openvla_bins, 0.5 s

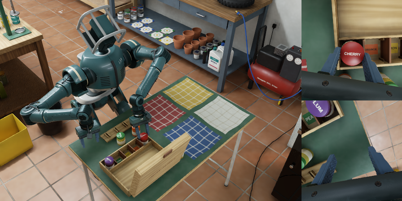R -313 216 1582, 0 75 66, -86 34 -39, 66. L -41 189 1699, 16 91 38, -89 30 -35, 45. Base. Camera 1333, 0 -76 -65

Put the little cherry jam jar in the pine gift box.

128 128 128 128 128 128 153 128 130 130 128 128 128 81 128 128 128
